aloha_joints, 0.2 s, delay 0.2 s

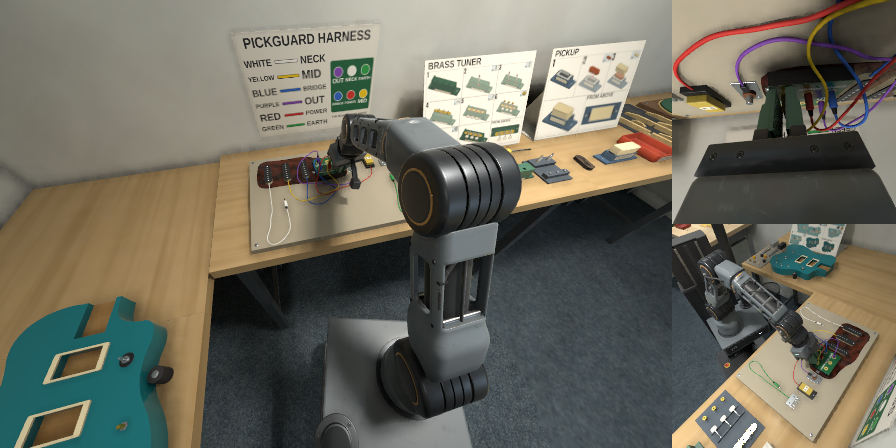R joints -17 23 91 8 37 -15, 598 180 41, 43 22 -87, -45 89 1, 8. Torso joints 352. Base. Camera 14 170 492, 61 3 -79, 4 -100 0
[-0.295, 0.401, 1.592, 0.143, 0.654, -0.261, 0.09, 0.352, 0.000, 0.000, 0.000]

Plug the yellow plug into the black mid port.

[-0.295, 0.410, 1.575, 0.138, 0.677, -0.254, 0.25, 0.352, 0.000, 0.000, 0.000]
